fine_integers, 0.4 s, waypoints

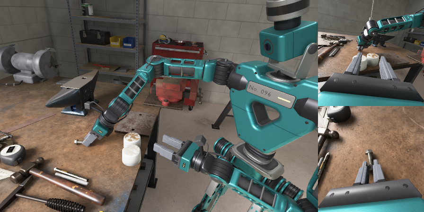R 610 -391 21, 54 -34 -77, -54 -84 0, 17. L 415 -149 98, 41 -91 3, -91 -41 -3, 51. Camera 737 263 518, -52 -72 -46, -83 56 6
60980,-39081,2059,26795,-7778,9641,1715,41522,-14926,9784,14809,-9867,15577,5091

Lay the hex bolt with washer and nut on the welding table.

60974,-39074,2098,26792,-7784,9660,3315,41518,-14930,9790,14794,-9845,15617,5091
